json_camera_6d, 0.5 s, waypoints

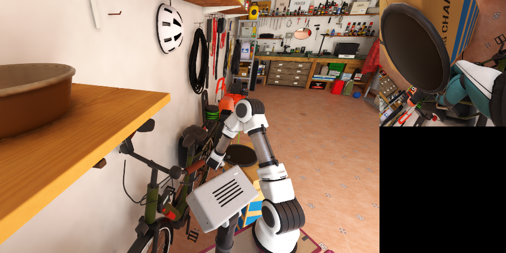R 220 187 1262, 19 -53 83, 26 84 48, 28, tips 15 25 124, 21 69 125, 4 69 125, -12 69 122. Camera 1666, -1 -88 -48
{"arm": {"position": [0.220, 0.187, 1.262], "rotation": [0.948, -0.126, -0.293, 0.258, 0.841, 0.476], "gripper": 0.028, "thumb": [0.015, 0.025, 0.124], "index": [0.021, 0.069, 0.125], "middle": [0.004, 0.069, 0.125], "ring": [-0.012, 0.069, 0.122]}}

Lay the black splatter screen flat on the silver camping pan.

{"arm": {"position": [0.165, 0.201, 1.238], "rotation": [0.786, 0.120, -0.606, 0.253, 0.832, 0.494], "gripper": 0.029, "thumb": [0.015, 0.025, 0.124], "index": [0.021, 0.068, 0.125], "middle": [0.004, 0.069, 0.125], "ring": [-0.012, 0.068, 0.121]}}
